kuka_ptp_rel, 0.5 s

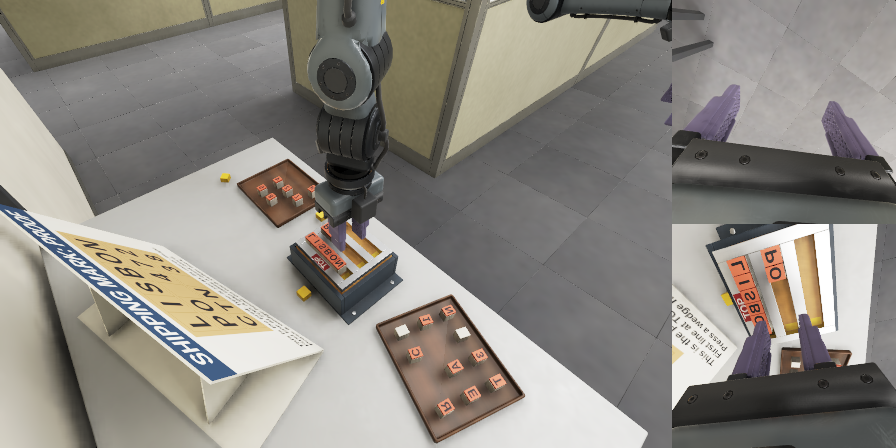R joints -14 116 -73 115 -1 0 121, 89 -594 128, 0 0 -100, 41 91 0, 34. L joints 35 -16 -35 72 23 -111 15, 532 -58 217, 0 0 -100, 0 100 0, 94. Torso joints 581. Camera 257 -915 561, -34 57 -74, 87 50 -2

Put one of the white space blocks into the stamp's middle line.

R: PTP_REL {A1 1.29, A2 -15.58, A3 22.74, A4 -21.68, A5 -25.18, A6 6.85, A7 6.46}
R: GRIP(34.2)
